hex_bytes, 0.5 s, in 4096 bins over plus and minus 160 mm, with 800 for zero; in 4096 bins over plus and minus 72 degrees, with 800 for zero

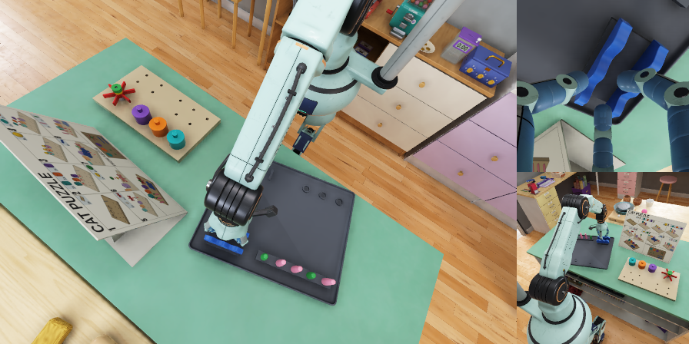R 13 606 118, 0 100 0, -35 0 -94, 31, tips 0 -23 147, 20 12 146, -20 12 147. Base. Camera 688, 13 90 42, 99 -14 0

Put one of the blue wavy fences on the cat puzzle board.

8088098567FA8097F5C7E800800800800800800800800800800800800
